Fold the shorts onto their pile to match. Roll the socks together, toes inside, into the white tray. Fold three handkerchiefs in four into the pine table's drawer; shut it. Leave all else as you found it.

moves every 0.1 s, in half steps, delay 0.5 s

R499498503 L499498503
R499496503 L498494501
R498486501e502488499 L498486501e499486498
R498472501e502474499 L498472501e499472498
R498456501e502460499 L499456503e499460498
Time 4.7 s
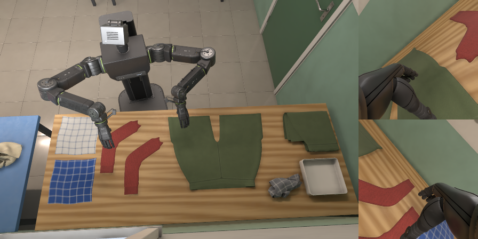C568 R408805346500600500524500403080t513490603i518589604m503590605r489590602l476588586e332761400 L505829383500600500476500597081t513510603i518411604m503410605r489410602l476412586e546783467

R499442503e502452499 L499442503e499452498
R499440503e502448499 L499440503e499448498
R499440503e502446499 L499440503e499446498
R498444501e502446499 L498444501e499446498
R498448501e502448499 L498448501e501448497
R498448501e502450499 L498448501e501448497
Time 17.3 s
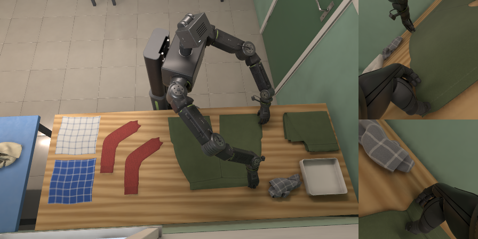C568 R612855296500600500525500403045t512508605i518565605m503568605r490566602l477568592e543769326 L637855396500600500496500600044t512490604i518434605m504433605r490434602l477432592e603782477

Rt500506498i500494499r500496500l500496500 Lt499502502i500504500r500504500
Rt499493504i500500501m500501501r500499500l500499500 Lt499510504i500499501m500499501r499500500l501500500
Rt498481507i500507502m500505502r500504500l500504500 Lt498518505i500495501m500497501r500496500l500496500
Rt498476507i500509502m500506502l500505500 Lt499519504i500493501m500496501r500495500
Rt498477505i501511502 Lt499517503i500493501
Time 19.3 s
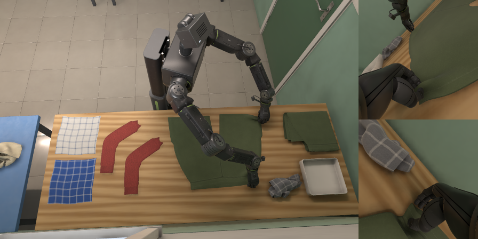C568 R612855296500600501525501403030t512517604i518560605m503560605r490559602l476562592e543769326 L637856396500600500496500600001t514461598i517448603m504446603r489444602l477442592e603782477

Rt501509498i500494499m500495499r500496500l500496500 Lt498517503i500493501
Rt500499501i500499500r500496500l500496500 Lt499513502i500493501
Rt499495502i500500501m500499501 Lt499511501i500494501
Rt499495502m500499501r500496500l500497500 Li500495501
Rr500498500 Lt500496500i500499500r500504500l501504500
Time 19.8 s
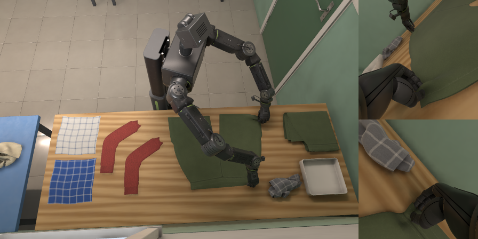C568 R612856296500600501525500403007t514532601i517550604m503554604r490553602l477555592e543769326 L637856396500600500496500600009t514468602i518448604m503445604r489445602l476443592e603782477

Rt499494502i500503501m500501500r500502500l500503500 Lt502484497i500506499m500503499r500505500l501505500
Rt499492502i501506501m500504500r500507500l500507500 Lt503471491i500513497m500506498
Rt499491502i501506501m500505500r500508500 Lt505464484i499518494m500509497
Rt499490503i501506501l500506500 Lt502478490i499512496r500502500l500502500
Rt499490503i500506501 Lt500493498i500507498m500504500r500503500l500503500
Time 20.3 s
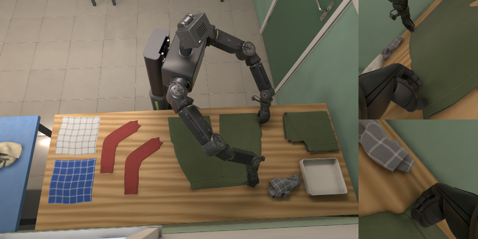C568 R612856295500600500525500403006t514532602i517549604m503551605r490548603l477550592e543769326 L637855396500600500496500600027t512482604i518442605m503442605r489442602l476441592e603782477

Rt499490502 L499502503t500499500i500505499m500502500
Rt499495501i500501500m500498500r500499500l500499500 Lt500501501i500504499r500503500l500503500
Ri500497500 Lt500503502i500503500m500502500
Rt500498501m500499501r500497500l500496500 Lt500501501r500502500l500502500
Rt501508498i500495498m500499499r500495500l500495500
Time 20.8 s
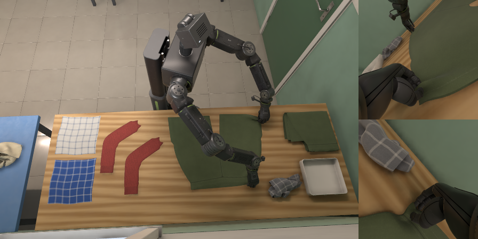C568 R612855295500600500525500403015t513528603i518554605m503556605r490556603l477557592e543769326 L637855396500600500496500600001t514461599i517448604m503447604r489447602l477446592e603782477

Rt502521493i499489496m500495498 Lr500502500l500501500
Rt504529486i499484494m500492496l501497500 Lt499501500l500501500
Rt505531482i499483493m500491497 Lt500496499i500504499m500502500
Ri500484493m501492497r500498500l500498500 Lt501490496i500507498m500504499
Rt504526483i500482493 Lt502480491i499512496m501506498
